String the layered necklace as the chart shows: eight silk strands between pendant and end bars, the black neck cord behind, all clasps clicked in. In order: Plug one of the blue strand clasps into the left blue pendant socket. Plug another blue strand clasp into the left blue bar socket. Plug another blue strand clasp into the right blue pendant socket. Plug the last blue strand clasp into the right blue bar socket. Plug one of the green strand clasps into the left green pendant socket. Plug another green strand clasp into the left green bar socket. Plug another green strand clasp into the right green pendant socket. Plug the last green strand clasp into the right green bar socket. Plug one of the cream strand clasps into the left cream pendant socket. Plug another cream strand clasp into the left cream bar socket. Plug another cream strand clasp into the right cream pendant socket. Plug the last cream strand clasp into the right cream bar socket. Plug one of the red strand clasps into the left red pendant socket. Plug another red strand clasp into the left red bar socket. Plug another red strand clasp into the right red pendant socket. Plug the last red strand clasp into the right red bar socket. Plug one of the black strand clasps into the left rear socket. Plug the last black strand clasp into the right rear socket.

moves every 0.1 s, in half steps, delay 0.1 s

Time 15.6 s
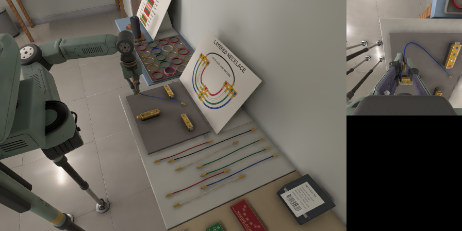C550 R452678430500600500592500539007e363624421

R517548445
R518532452
R515520461
R512512469
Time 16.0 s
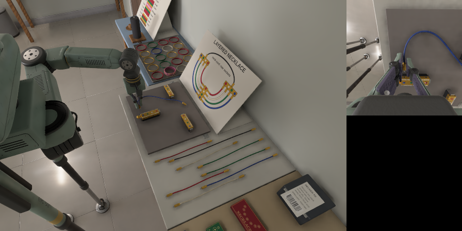C550 R456687420500600499592500539007e366627423

R506504483
hold
hold
R501500501
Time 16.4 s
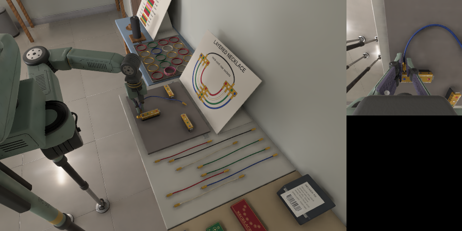C550 R457688417500600499592500539007e367627423

hold
hold
hold
R499500499
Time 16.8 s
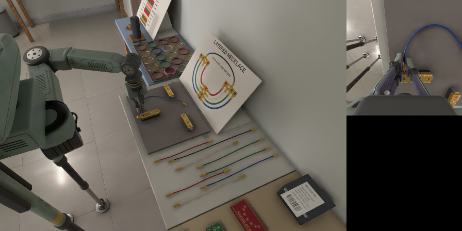C550 R457688417500600499592500539007e367627423

R500500497
R503500494
R503500492
R505500490499502499500
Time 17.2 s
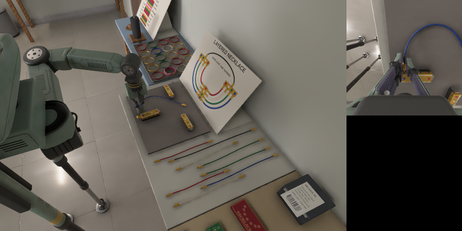C550 R457688416500600499592500539007e367627423

R505500487
R506500486
R508500485
R506500486
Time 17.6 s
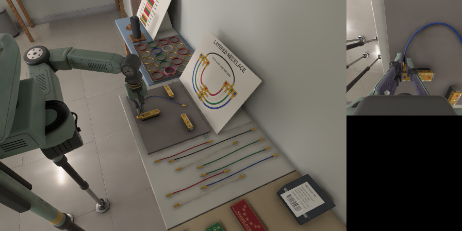C550 R458688415500600500592500538007e368626424

R505500487497500500500
hold
hold
hold
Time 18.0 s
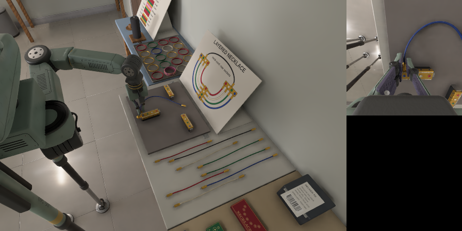C550 R458688414500600500592500538007e368626424

hold
hold
hold
hold
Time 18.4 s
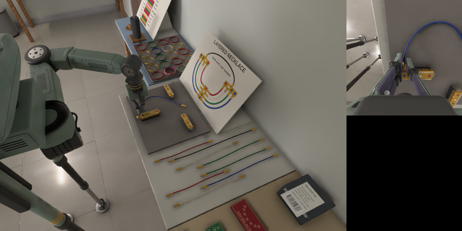C550 R458688414500600500592500538007e368626424

hold
hold
hold
hold
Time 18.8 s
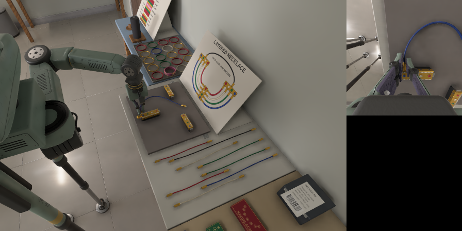C550 R458688414500600500592500538007e368626424

hold
hold
R502502496
R501502499499500499510
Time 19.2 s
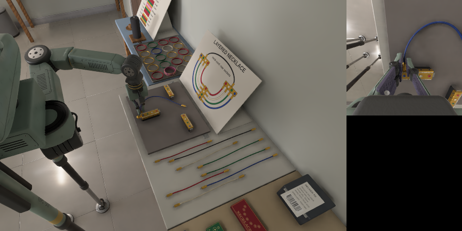C550 R458688414500600500592500538007e368626424

R500502500499500499506
R500500500
hold
R500496500
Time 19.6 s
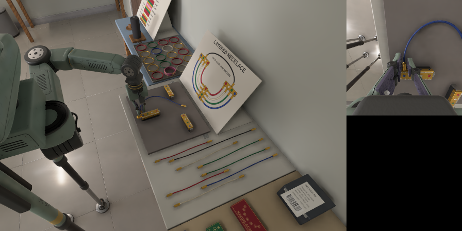C550 R458688414501600499592500538013e368626424

R501482501
R508466503500498500500
R532460508500488500503
R559466516500474500507
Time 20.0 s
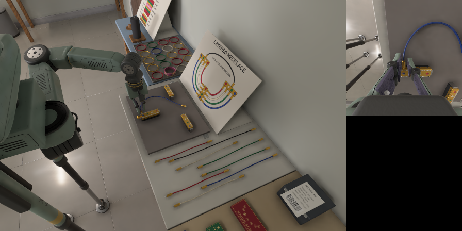C550 R459684414501600499592500540013e370623424

R591474524500460500500
R612482531500448500508
R625492533501444501500
R629502535501442501500
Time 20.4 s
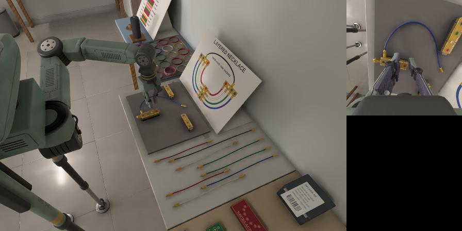C550 R479679420500600499575501566025e393618429

R617516530503446500500
R600526527503452497500
R573526519503466497500
R546520514501478499500
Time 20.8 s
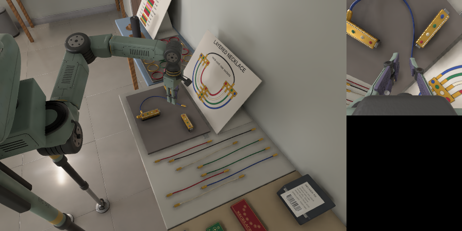C550 R502682425499600499547501588025e413618430

R522512506501488499500
R508504503
R500500500
hold
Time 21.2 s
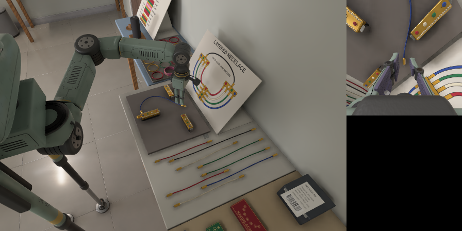C550 R506684427500600500540500591025e416619430

R500504500
R501514499
R503528497
R503534497
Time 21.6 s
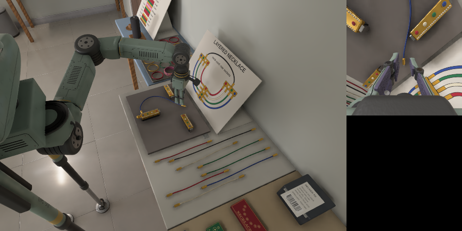C550 R507686426500600500541500591025e416620430

R503532497
R501524499
R500518500
hold
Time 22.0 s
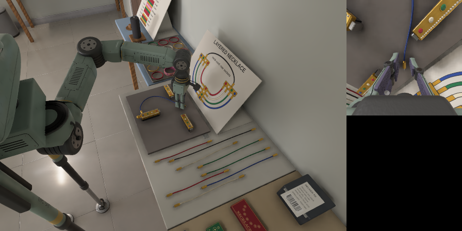C550 R507692426500600500541500591025e417623431

R500502500
R500502500500498500490
R500502500500498500490
R500502500500500500490
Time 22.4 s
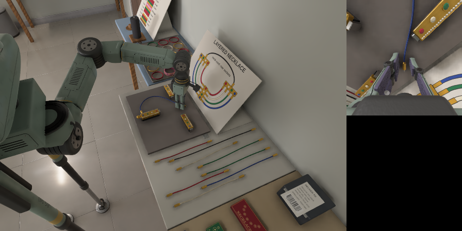C550 R507692426500600500540500592022e417623431

R500502500500500500478
hold
hold
hold
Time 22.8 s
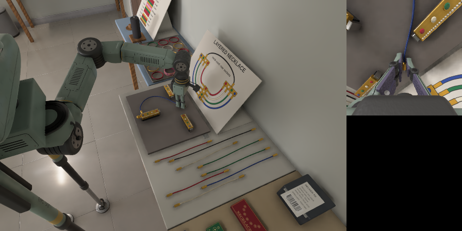C550 R507692426500600500540500592008e417623431

hold
hold
hold
hold
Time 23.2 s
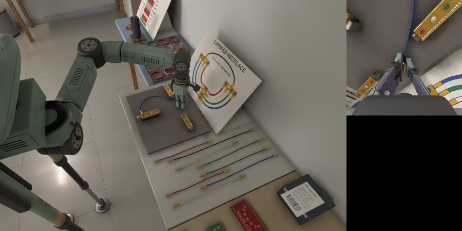C550 R507692426500600500540500592007e417623431

hold
R494484503500498500500
R486466505500494500500
R461450512500478500500
R436448519500462500500
